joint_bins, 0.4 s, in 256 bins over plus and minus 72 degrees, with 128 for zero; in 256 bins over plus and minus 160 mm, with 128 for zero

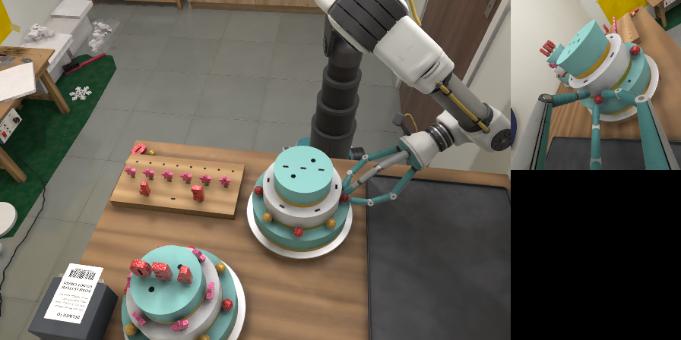R joints 100 -11 -133 80 -95 109 143, 500 -102 924, 26 -86 -43, -37 32 -87, 27, tips 0 -20 200, 17 10 200, -17 10 200. Torso joints 374. Base. Camera 962 -319 1638, -61 1 -79, 8 100 -4

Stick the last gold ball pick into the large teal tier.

141 135 139 140 135 129 125 39 128 128 128 128 128 128 128 128 128 128 128 128 128
